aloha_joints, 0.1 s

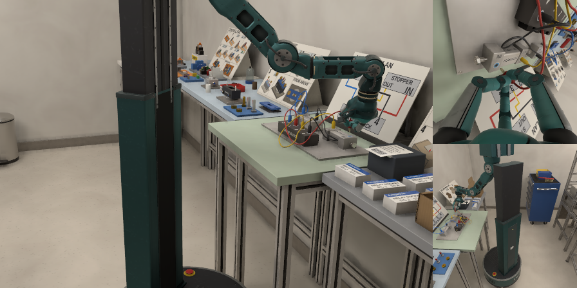R joints -18 38 54 6 -93 -101, 499 257 92, -36 63 -69, -34 60 72, 2, tips 0 4 145, 10 6 152, -11 6 151. Torso joints 791. Base. Camera 760 -1366 535, -40 86 -31, 91 43 1
[-0.313, 0.666, 0.940, 0.108, -1.628, -1.767, 0.02, 0.000, 0.004, 0.145, 0.010, 0.006, 0.152, -0.011, 0.006, 0.151, 0.791, 0.000, 0.000, 0.000]

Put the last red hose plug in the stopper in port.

[-0.294, 0.677, 0.882, 0.153, -1.588, -1.786, 0.25, 0.000, 0.021, 0.132, -0.026, -0.015, 0.117, 0.025, -0.015, 0.118, 0.791, 0.000, 0.000, 0.000]
